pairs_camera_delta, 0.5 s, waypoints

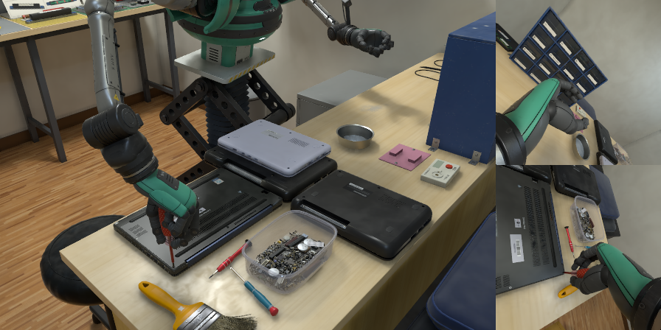R -133 125 763, -16 90 41, 98 13 12, 10, tips 16 32 124, 24 58 125, 6 56 124, -10 44 56, -22 42 51. L 373 -357 1317, -19 52 -83, -98 -5 20, 42, tips 15 -18 124, 23 -75 126, 6 -75 125, -10 -40 66, -21 -39 60. Base. Camera 584, -2 -86 -51

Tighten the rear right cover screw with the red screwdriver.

R: position x=-2 y=+3 z=+0 rotation rx=+1.5 ry=+39.2 rz=+23.9 grip=-9 thumb thumb_x=+2 thumb_y=+17 thumb_z=-5 index index_x=-2 index_y=-9 index_z=-3 middle middle_x=+0 middle_y=-5 middle_z=-2 ring ring_x=+0 ring_y=+0 ring_z=+0 little little_x=+0 little_y=+0 little_z=+0 | L: position x=+0 y=+0 z=-1 grip=+1 thumb thumb_x=+0 thumb_y=+0 thumb_z=+0 index index_x=+0 index_y=+0 index_z=+0 middle middle_x=+0 middle_y=+0 middle_z=+0 ring ring_x=+0 ring_y=+0 ring_z=+0 little little_x=+0 little_y=+0 little_z=+0 | base forward=+0 left=+0 turn_left=+0.0
